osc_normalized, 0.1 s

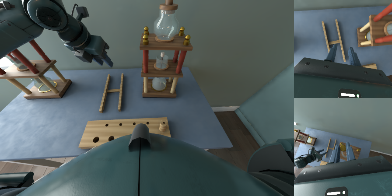R 536 -95 564, 57 28 -77, 44 -90 0, 19. L 478 146 220, 47 -18 -86, -34 -94 0, 36. Base. Head -3 50. Camera 106 -4 432, 64 -3 -77, -5 -100 0

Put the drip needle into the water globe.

[-0.005, 0.000, -0.014, 0.000, 0.000, 0.000, 0.73, 0.000, 0.000, 0.000, 0.000, 0.000, 0.000, 0.35, 0.000, 0.000, 0.000, 0.000, 0.000]
